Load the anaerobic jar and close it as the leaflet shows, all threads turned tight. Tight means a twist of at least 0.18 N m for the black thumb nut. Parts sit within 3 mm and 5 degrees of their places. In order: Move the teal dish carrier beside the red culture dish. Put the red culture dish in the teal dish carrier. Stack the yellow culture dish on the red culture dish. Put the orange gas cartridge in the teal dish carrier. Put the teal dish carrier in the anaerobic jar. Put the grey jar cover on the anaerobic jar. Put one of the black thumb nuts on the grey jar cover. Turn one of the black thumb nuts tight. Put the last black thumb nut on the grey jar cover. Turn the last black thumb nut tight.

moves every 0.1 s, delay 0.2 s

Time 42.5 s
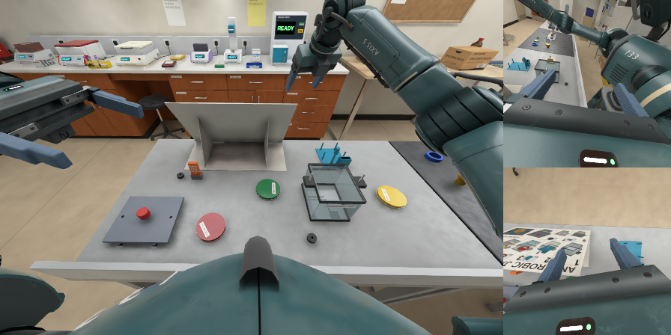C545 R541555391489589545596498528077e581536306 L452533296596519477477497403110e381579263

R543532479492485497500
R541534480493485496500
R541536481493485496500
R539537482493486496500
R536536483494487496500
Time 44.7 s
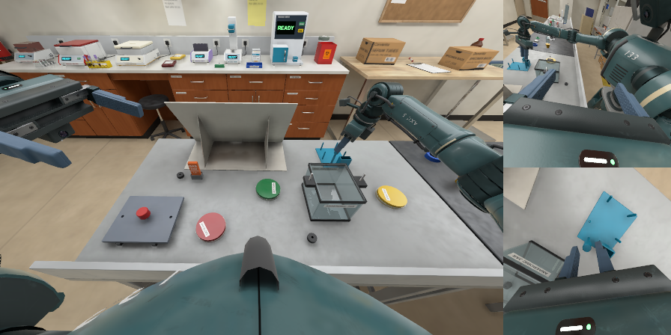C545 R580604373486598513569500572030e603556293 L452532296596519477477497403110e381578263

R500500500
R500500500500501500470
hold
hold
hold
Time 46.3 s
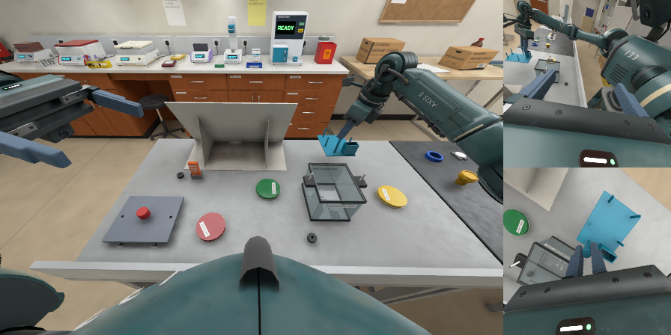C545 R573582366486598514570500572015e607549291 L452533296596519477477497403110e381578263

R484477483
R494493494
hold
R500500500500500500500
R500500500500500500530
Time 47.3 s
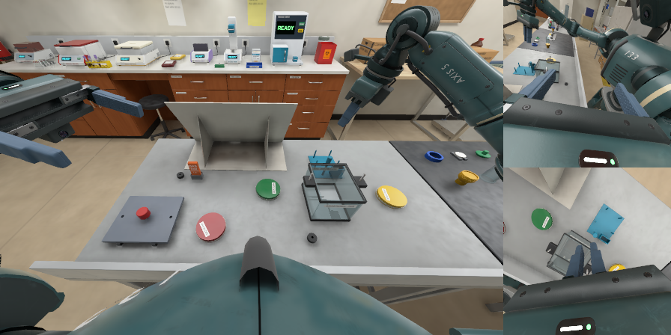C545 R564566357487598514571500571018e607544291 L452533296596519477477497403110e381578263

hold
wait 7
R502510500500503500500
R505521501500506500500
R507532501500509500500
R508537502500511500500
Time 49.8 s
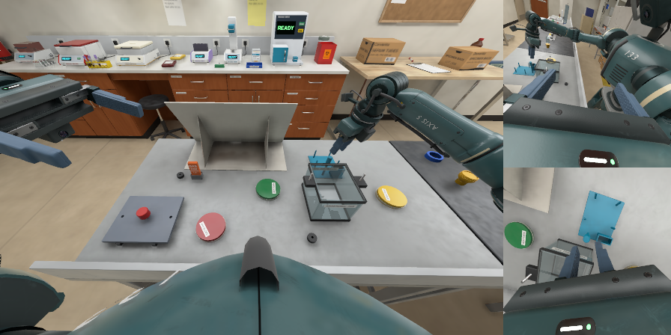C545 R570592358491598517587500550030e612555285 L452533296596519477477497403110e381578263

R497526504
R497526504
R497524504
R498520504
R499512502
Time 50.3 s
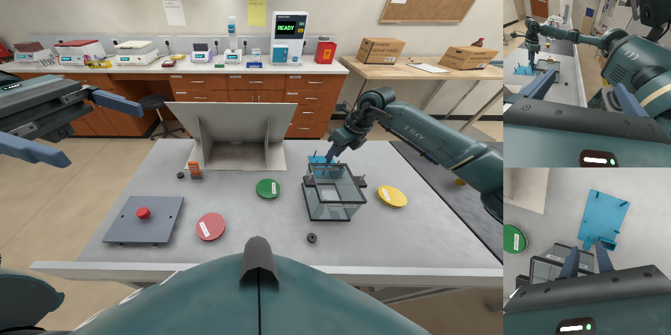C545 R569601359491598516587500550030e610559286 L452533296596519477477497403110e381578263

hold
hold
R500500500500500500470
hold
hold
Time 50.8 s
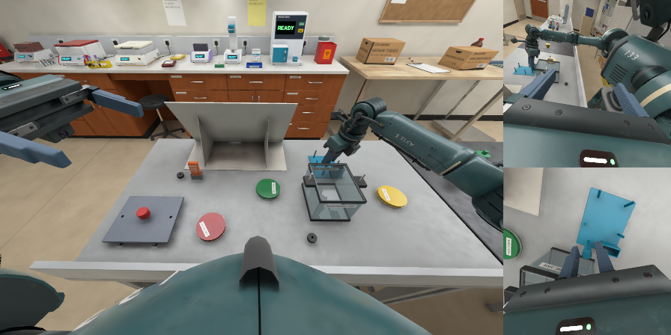C545 R568608360491598517587500550030e609561286 L452533296596519477477497403110e381578263

hold
hold
hold
R500486500
R500471500
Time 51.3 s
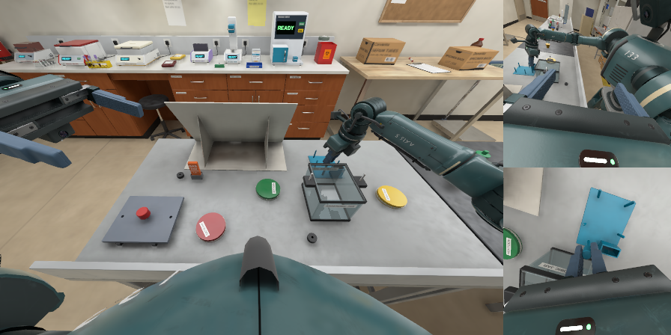C545 R568608361491598516587500550015e609561286 L452533296596519477477497403110e381578263

R500456500
R500448500
R500443500
R499446498
R493448492
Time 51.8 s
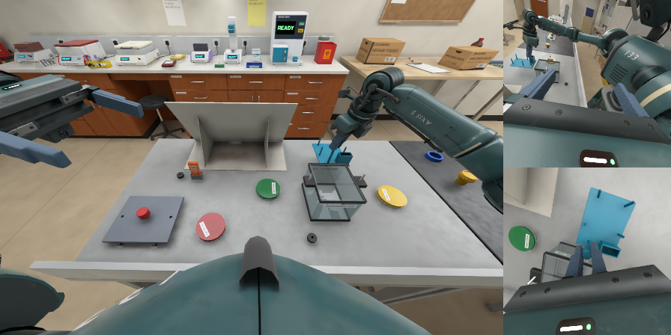C545 R568588361491598517587500550015e609554288 L452533296596519477477497403110e381578263

R485453485e499478503
R476464476e502478500
R468473468e504476497 Le500500501
R464484462e504478496
R462490461e501483498
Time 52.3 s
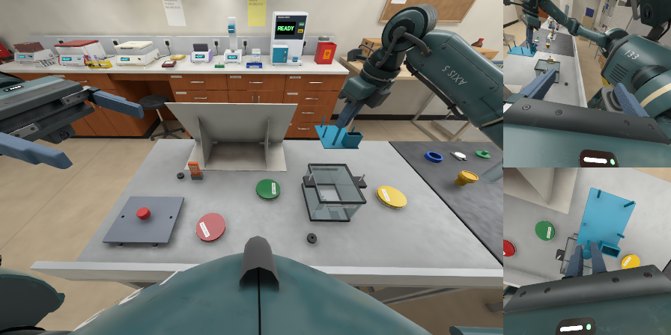C545 R560564353491598517587499550015e609542291 L452533296596519477477497403110e381578263

R461497460e497490502
R460499460
R460500460e490491508
R460501460e489485508
R461501460
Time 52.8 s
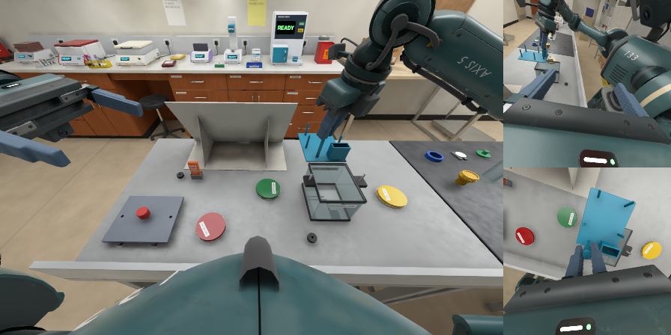C545 R542560334491598517587499550015e608534291 L452532296596519477477497403110e381578263

R461501459499501501500
R461502460
R461503461
R461508460
R463515462
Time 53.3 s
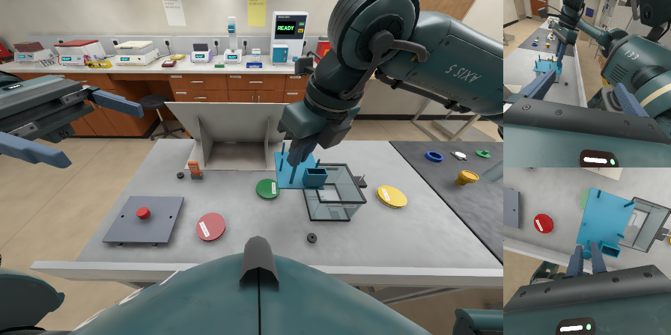C545 R522561312491598517587500549015e599528297 L452533296596519477477497403110e381579263

R468526468
R475536475499500500500
R485545485
R493551493
R498551498
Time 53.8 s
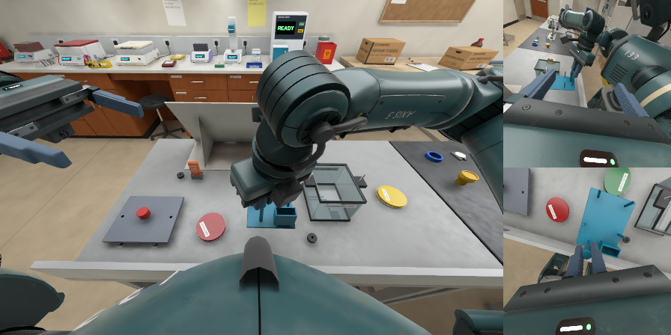C545 R503574293491598517587500549015e581528306 L452533296596519477477497403110e381579263

R500547500
R500539500e501518500
R500531500e499514499
R500526501
R500524500
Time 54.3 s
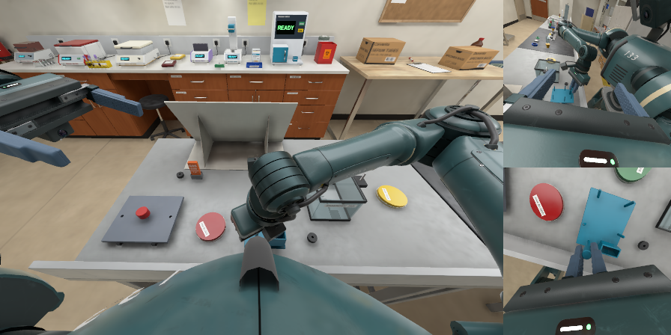C545 R502597292491598516587500549015e578542307 L452532296596519477477497403110e381578263

R501518500500501500500
R500509500
R500503500
hold
hold
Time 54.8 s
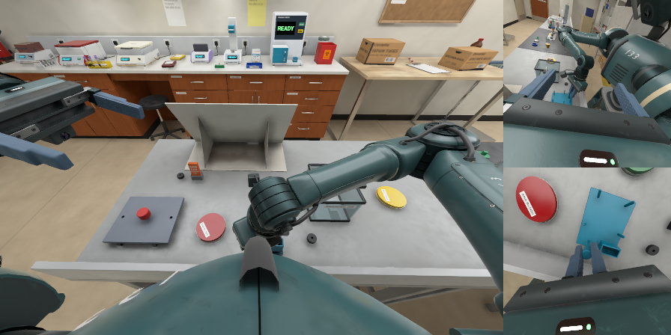C545 R502608292491598517588499548015e578549307 L452533296596519477477497403110e381579262

hold
hold
hold
hold
R500500500500500500500
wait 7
R500500500500500500511
hold
hold
hold
hold
hold
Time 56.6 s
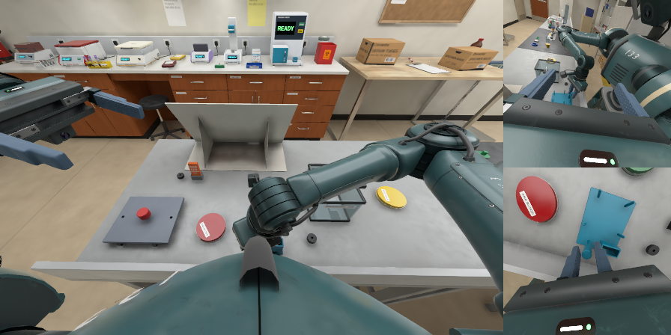C545 R502608292491598517588499548026e578549307 L452533296596519477477497403110e381579262

R501488497 L496492505
R503475495 L491483511
R503466494500499500500 L486477516
R501465494499497500500 L483476519
R495473497499491499500 L484480518
R489484502498485499540 L488486514
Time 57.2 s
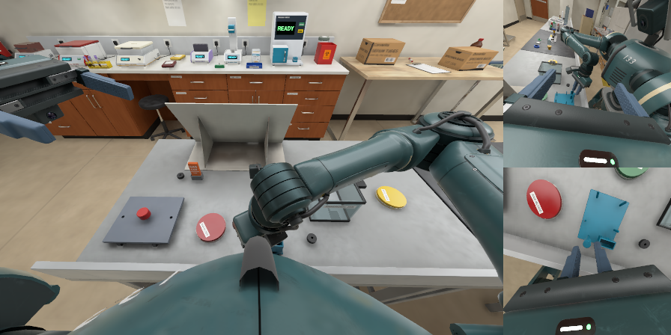C545 R503597290491598517587499549026e578544307 L448526301595519477477497403110e380574267

R481495507497478498540 L494494508
R476502510498471498540
R474508511498468497540 L500500500
R474511512498467497540
R474513512498466497540
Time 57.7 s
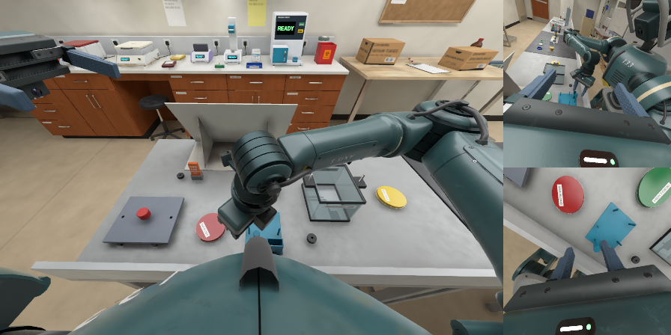C545 R494592293489599509562499578055e574540309 L443521306595519477477497403110e380569272

R474514512499466497540
R475515512500467496533
R476515512500466496500
R477516511501466496500
R478518511501466497500
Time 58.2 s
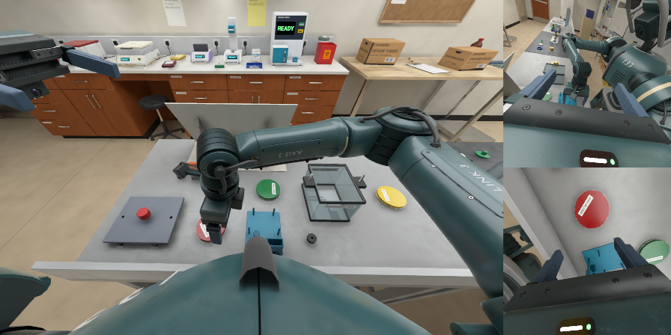C545 R482599298493600501512500599095e560543310 L443521306595519477477497403110e380569272

R479518511502468497500
R481517511502471497500
R485514508502476498500
R490510505501483499500
R495505503501491499500
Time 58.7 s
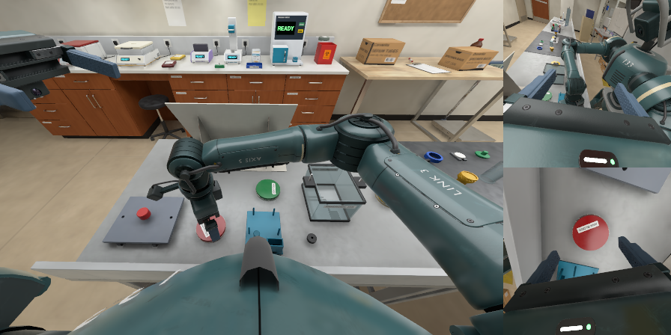C545 R470608304500600500454500589110e545546309 L444521306595519477477497403110e380569272

hold
hold
hold
hold
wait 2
R503510501499502500500
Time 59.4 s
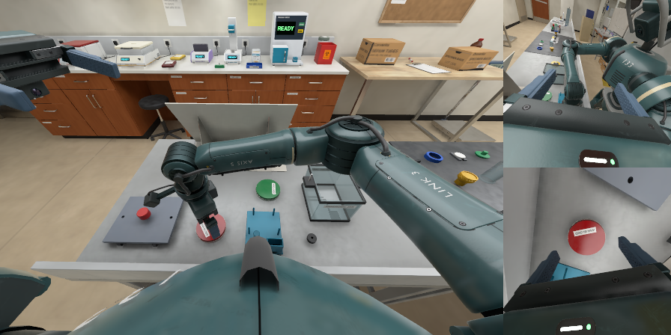C545 R468611306502600501440500580110e541547309 L443521306596519477477497403110e380569272

R505521502498503500500
R504527502498502500500
R502526502499501500500
R500524500
R500520500
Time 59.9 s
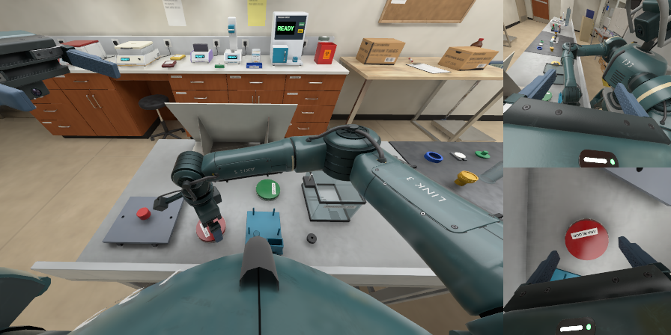C545 R469619306502600499443502582110e542551308 L443521306596519477477497403110e380569272

R500511500
R500504500
hold
R500500500500500500475
hold
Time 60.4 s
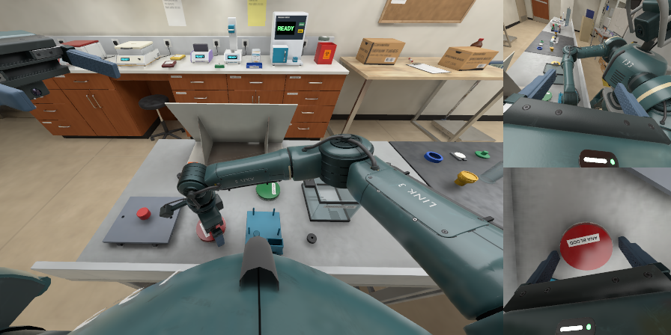C545 R469626307502600499443502582110e542555307 L443521306596519477477497403110e380569272

hold
hold
hold
hold
R500500500500500500496
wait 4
R501487501500502500500
R502474503500505500500
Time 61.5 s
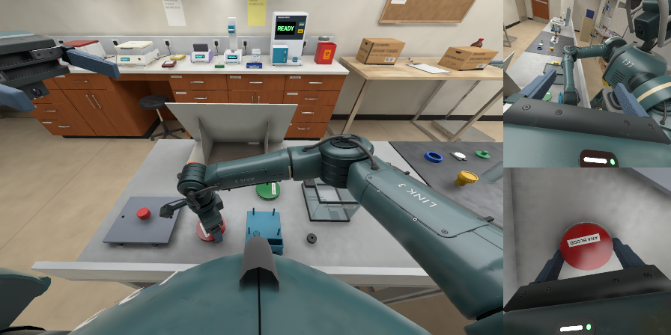C545 R469626306502600499443502582089e542555307 L443521306596519477477497403110e380569272

R506469509500513500500
R510472515499522500500
R513475520499530500500
R515479523500534500500
R517482523500536500500
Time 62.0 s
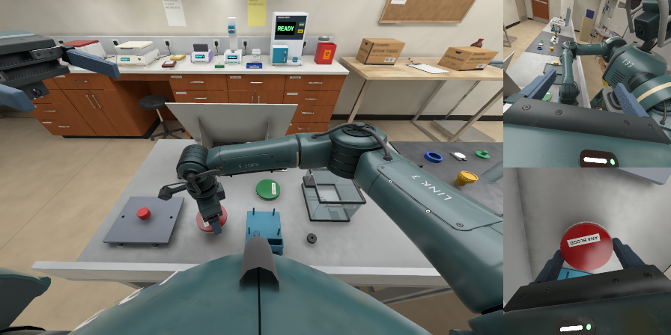C545 R471616309502600499455502589089e546550309 L443521306596519477477497403110e380569272

R520485520499536500500
R523488517499536500500
R526491514500536499500
R528494509500536499500
R530498505500536500500
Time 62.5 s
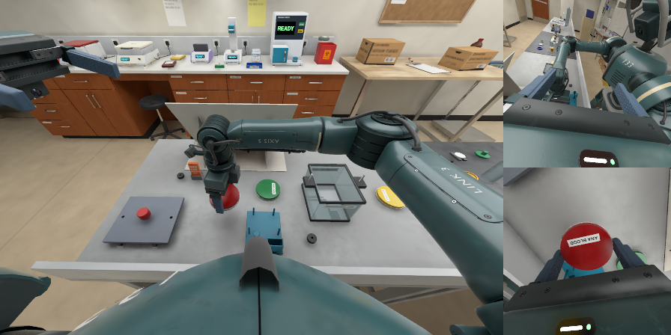C545 R480606320500600497517503599089e556545310 L443521306596519477477497403110e380569272

R530502499499536500500
R528505494499536500500
R526507488500536500500
R524509484500536500500
R521510481499535500500
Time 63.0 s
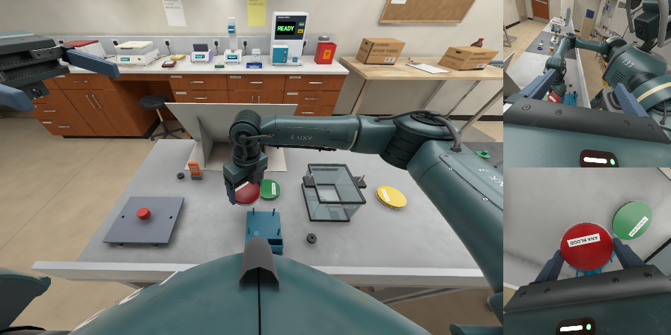C545 R496605323498600498579502562089e571545309 L443521306596519477478497403110e380569272

R518510480499533500500
R513508483499526500500
R509506487499518500500
R504503493500509500500
R502501498500503499500
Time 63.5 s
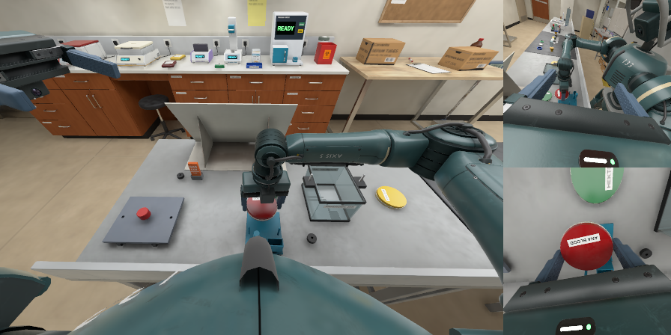C545 R507610314497600500599503510089e583549305 L443521306596519477477497403110e380569272

R500500500
R500500500500500500500
hold
R500500500
hold
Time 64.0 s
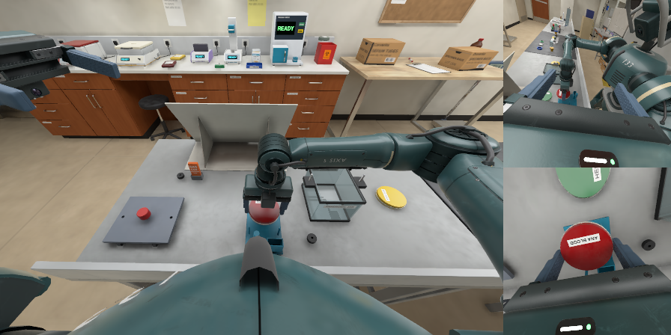C545 R508611311498600499600502498089e584549305 L443521306596519477477497403110e380569272

hold
R500503493499500498500
R501506486499500497500
R501511487
R500515493
R500518498
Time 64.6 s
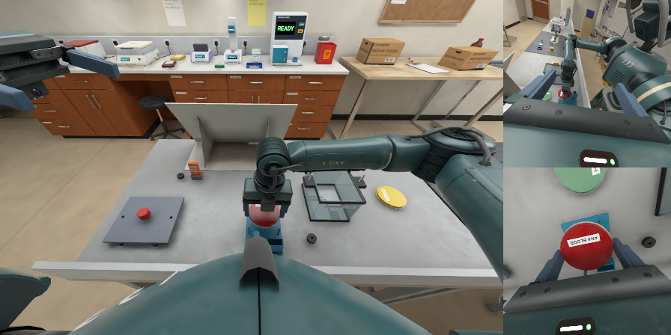C545 R508612310499600499600501498089e583550305 L443521306596519477477497403110e380569272

R500520500e498508499
R500520500e497508499
R500518500e497508499
R500513500500501500500e497505500
R500507500e499503500
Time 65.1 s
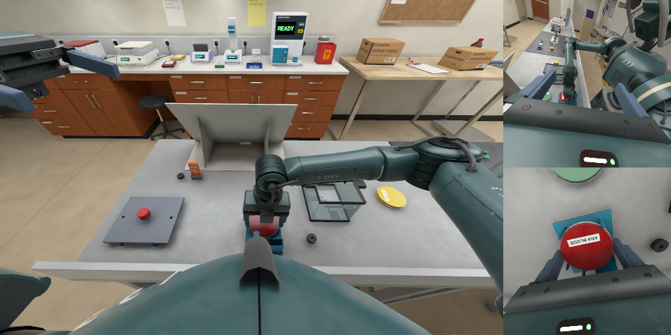C545 R509622307500600499600500498089e583555304 L443521306596519477477497403110e380569272

hold
hold
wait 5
R500501500500500499511
hold
hold
